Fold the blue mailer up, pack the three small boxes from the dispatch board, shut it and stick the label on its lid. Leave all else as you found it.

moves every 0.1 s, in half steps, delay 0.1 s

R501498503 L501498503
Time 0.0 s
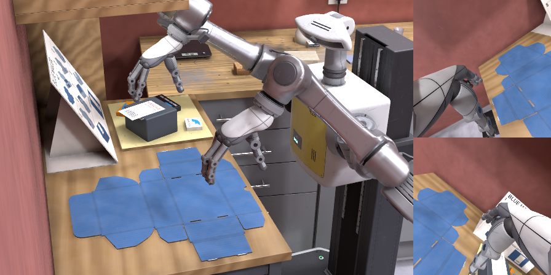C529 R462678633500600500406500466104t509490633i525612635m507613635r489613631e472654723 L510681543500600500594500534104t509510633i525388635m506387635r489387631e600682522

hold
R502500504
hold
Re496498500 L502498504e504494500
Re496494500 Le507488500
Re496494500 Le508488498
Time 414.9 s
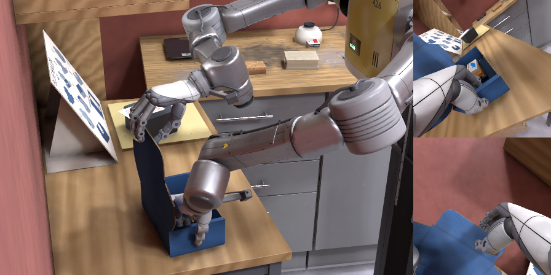C529 R463671559456588482418453467021t516533634i525570635m506570636r489570631e492644664 L489722537499600500536500407003t517458633i526439635m507439634r488439631e562622487

Rt501505500i500494500m500494500r500495500 Lt504468485
Rt501504500i500494500m500494500r500495500 Lt504468485
Rt501504500i500495500m500494500r500495500 Lt504468485
Rt501504500i500494499m500494499r500495500 Lt504468485
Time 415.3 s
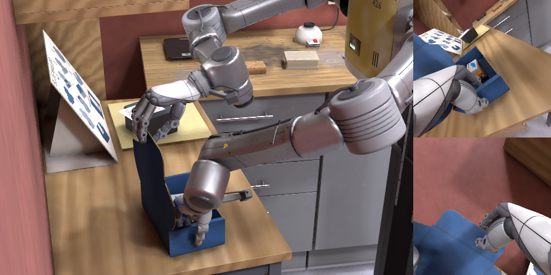C529 R463671559456588482418453467008t517538634i525563636m506563636r489563631e492644664 L489722537499600500536500407003t517458633i526439635m507439634r488439631e562622487

Rt501504500i500494500m500494499r500495500 Lt504468485
Rt500501500i500495500m500495500r500499500 Lt504468485
Rt500502500i500498500m500499500r500499499 Lt504468485
Rt502516495i498493497m500497498r500497499 Lt504468485
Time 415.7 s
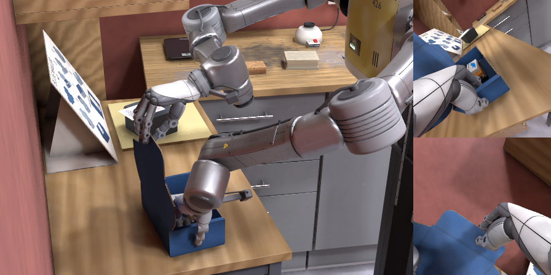C529 R463670559456588482418453467002t517539635i525558636m507557636r489560632e492644664 L489722537499600500536500407003t517458633i526439635m507439634r488439631e562622487

Rt503529488i497487494m499494496r500496498 Lt504468485
Rt505536482i496482491m499490494r500495498 Lt504468485
Rt504534483r500495498 Lt504468485
Rt504534483i499482491m500489494 Lt504468485
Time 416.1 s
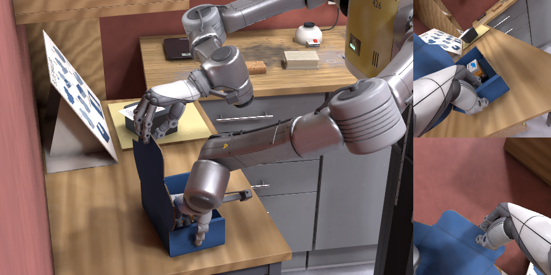C529 R463671559457588482418453467000t517543634i520557635m506557635r488559631e492644664 L489722537499600500536500407003t517458633i526439635m507439634r488439631e562622487

Rt504533483i502481491m500489495 Lt504468485
Rt503533483 Lt504468485
Rt503533484i499482492 Lt504468485
R501498503498502504500t503533484i497483492r500495498 Lt504468485
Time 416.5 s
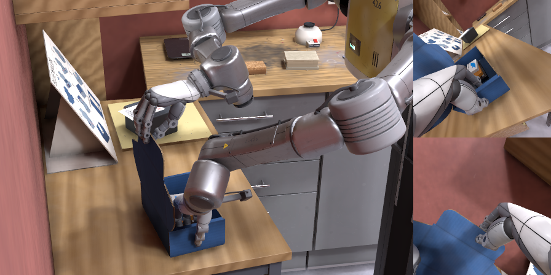C529 R463671559457588482418453467000t517543634i525557635m507557635r488559631e492644665 L489722537499600500536500407003t517458633i526439635m507439634r488439631e562622487

R511500506495502513500t503533483i494484492 Lt504468485
R521504511490500522500t503534483i491485493 Lt504468485
R526506514490498527500t503534483i495483492r501494498 Lt504468485
R525510513489500528500t503533483i499482491e507524508 Lt504468485
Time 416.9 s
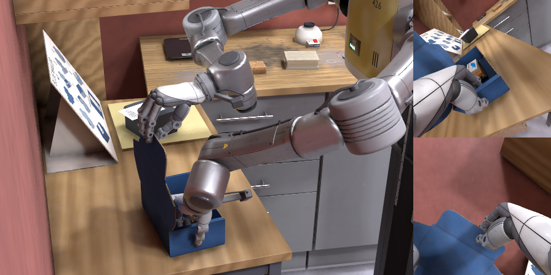C529 R466671560447582479424443469000t517543634i524557635m507557636r488559631e494648666 L489722537499600500536500407003t517458633i526439635m507439634r488439631e562622487

R524512511488500526500t503533483i495483492e507522504 Lt504468485
R524516511489500524500t503533483e510524503 Lt504468485
R523518512490500522500t503533484i501481491m498489494 Lt504468485
R521522511491500520500t503532484r500493497 Lt504468485
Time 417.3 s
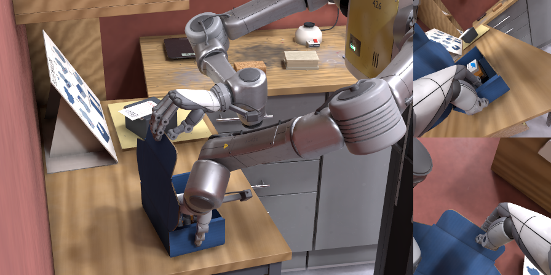C529 R472672563431567472438426474000t517543634i519557635m506557636r489559632e495653667 L489722537499600500536500407003t517458633i526439635m507439634r488439631e562622487

R518526510491502520500t502532484i502480491 Lt504468485
R514532508490502522500t502532485 Lt504468485
R512536507490502522500t502531485e513526493 Lt504468485
R511540506490500522500t501530485i499481491m500487493 Lt504468485
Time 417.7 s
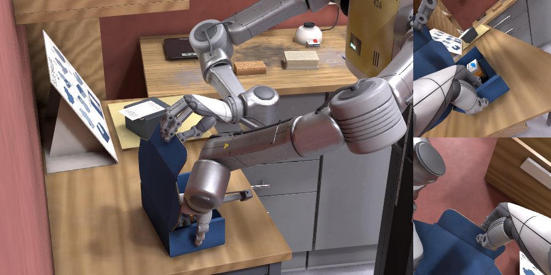C529 R476675564421552468451415480000t518545633i522558635m505558636r489559632e498658667 L489722537499600500536500407003t517458633i526439635m506439634r488439631e562623487

R505542503490500522500t501529486 Lt504468485
R504542502491500520500t501529485 Lt504468485
R502538501491500520500t501530485i497482492r500495498 Lt504468485
R499534502492500519500t500524489i498487494m501491495r500497499 Lt504468485
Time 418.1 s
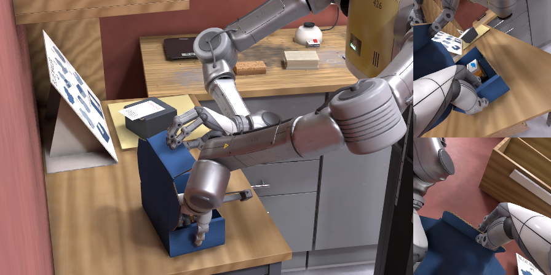C529 R477681565414537465465407486000t517543634i524557635m504557635r489557631e501664665 L489722537499600500536500407003t517458633i526439635m506439634r488439631e562623487

R500522500t500509497i499496498m501497499r500499500 Lt504468485
R504512502500500500500t500501500i500501500m499500500r500501500 Lt504468485
R505506503t500500499m499501500r500502500e499498497 Lt504468485
R507502504t500501500m499500500r500501500 Lt504468485
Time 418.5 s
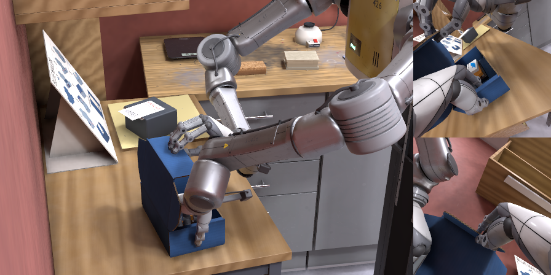C529 R478683565412530464472405488001t517542634i525559635m504559636r489558631e502665664 L489722537499600500536500407003t517458633i526439635m506439634r488439631e562622487

R507498504t500501500 Lt504468485
R508496507t500499500i499500500m500501500r500502500 Lt504468485
R508496507t499494499i499505499m500505499r500505500 Lt504468485
R509498505t500498500i500501499m501501499r500503500 Lt504468485
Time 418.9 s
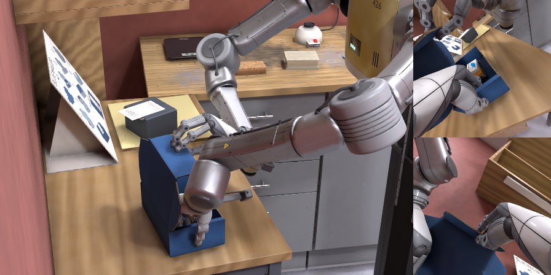C529 R480682566412531464472405488004t517542634i525562636m504562636r489561631e502665665 L489722537499600500536500407003t517458633i526439635m506439634r488439631e562622487

R509498505t499496500i500502499m501502499r500504499 Lt504468485
R509496505t500497500i500502499m501502499r500504499e506514506 Lt504468485
R509496505t499494500i500506499m502506499r500507500e509518509 Lt504468485
R509496505t500497500i500503499m502503499r500501500e510516507 Lt504468485
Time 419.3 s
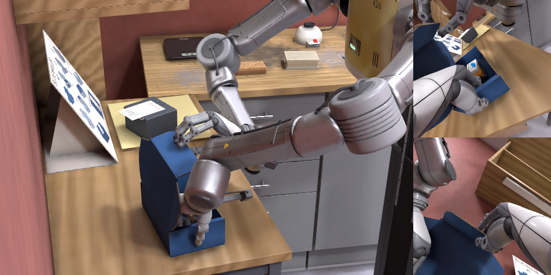C529 R482681567412531464471405488014t516536634i525567635m505567635r489567631e503667666 L489722537499600500536500407003t517458633i526439635m506439634r488439631e562622487

R509494505t499496500i500504499m502505499r500502500 Lt504468485
R511496506t499496500i500504500m501504500r500502500 Lt504468485
R508496507t499493500i500507500m500506500r500506500e504510505 Lt504468485
R508496507t499496501m499502501e508514507 Lt504468485
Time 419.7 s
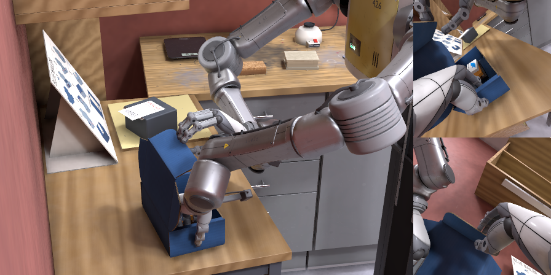C529 R484680568412531464471405488029t515530634i525574634m507576635r489572631e504669667 L489722537499600500536500407003t517458633i526439635m506439634r488439631e562622487

R509494505t499494500i500504501m499503500r500506500 Lt504468485
R507494504t499493500i500505501m500505501r500507500 Lt504468485
R504498505m500505500 Lt504468485
Ri500502500 Lt504468485
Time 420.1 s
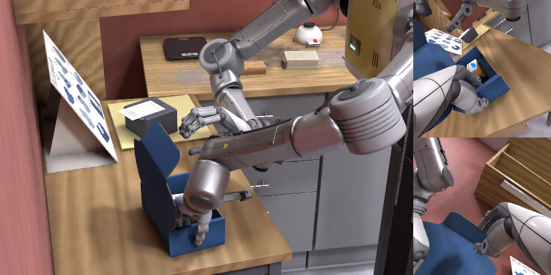C529 R486679568412531464471405488040t514523634i525580635m507579635r489580631e504670668 L489722537499600500536500407003t517458633i526439635m506439634r488439631e562622487

R499500502 Lt504468485
Rt500499500 Lt504468485
Lt504468485
Lt504468485
Lt504468485
R498500499 Lt504468485
Lt504468485
Lt504468485
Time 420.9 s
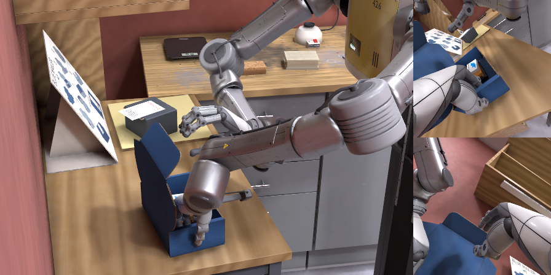C529 R486679568412531464471405488044t514521634i525581635m507581635r489582631e504670668 L489722537499600500536500407003t517458633i526439635m506439634r488439631e562622487

Lt504468485
Lt504468485
R496500507497500496500 L504518502t503472488i496514494m500506498
R494500515495498493500 L504514502t503475490i497513495m500505498r500502499
R491498520492498489500m500499500r500499500 L504512502t501487496i499507498m500503499r500501500
R490496522492498486500 L504508502t500500499i501500500m499500500r500501500
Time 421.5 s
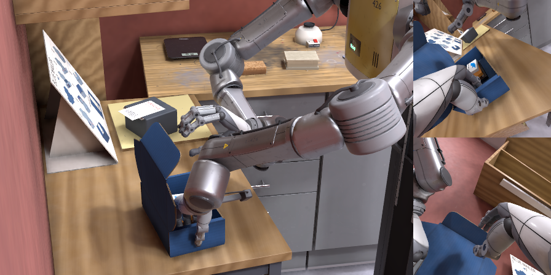C529 R485679571414534462467406491044t514521634i525581635m507581635r489582631e504670671 L489722537499600500536500407004t517459634i525439635m507438634r488438631e562622487

R492496523492496485500 L504506502t500500499r500499500
R491498525492496485500 L504500502t500500499i500499500m500499500
R493498526490496485500t500501500i500499500 L503492504t500499500i500501500
R493496526490498485500e495494529 L503490504t500499500i500500499
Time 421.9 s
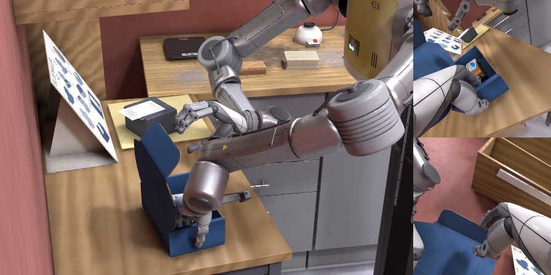C529 R483679574419541458457410495043t514521634i525581635m507580635r489581631e504670678 L489723537500600500536500407008t517461633i526437635m506437634r488437631e562622487

R494498524492498486500t500502500 L503480504t500503500i500496499m500496500r500496500
R492498523492496486500t500501500 L504468502t499507500i500493499m500493500r500493500e501480498
R491498525492496486500 L505456503t499505500i500496500m500496500r500496500e505470496
R493498526492496486500 L509450505t499506501i499495501m500495501r500495500e505468496
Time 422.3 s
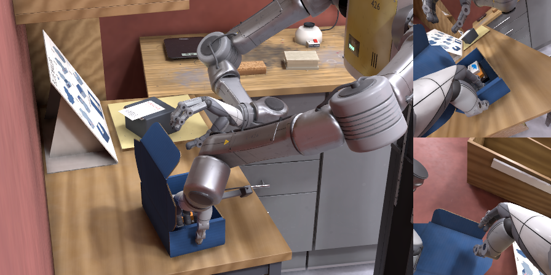C529 R481679579426547453446416500042t514522634i525580635m507580635r489581631e503669685 L489717537500600500536500407019t516466633i526431634m507431634r488432631e564617486

R493498526492498485500i500499500m500499500r500499500 L512446507t499505501i499496501m500495501r500495500
R491498525491498484500 L515442506t499506501i499495501m500494501r500494500
R491496525490496485500 L516448500496492498500m500497500
R492498523492496486500 L520466488490480493500m500499500
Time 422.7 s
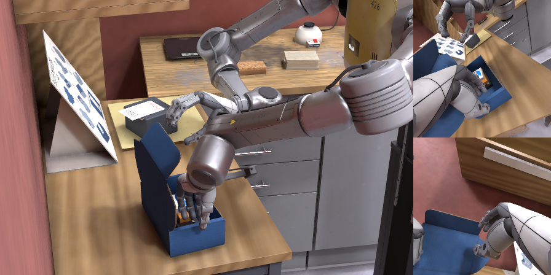C529 R479679584433553447437423504041t514522634i525579635m507579635r489580631e503669693 L492705537500600499538499408030t515472635i525426636m507425635r488426631e567608484

R489500524492496486500e499488531 L521478482487470491500
R489500524492496486500e499486531 L522482480485468490500
R490500522492496485500e501488532 L522480480485466490500
R490500522492498485500e502490530 L520480479485466490500
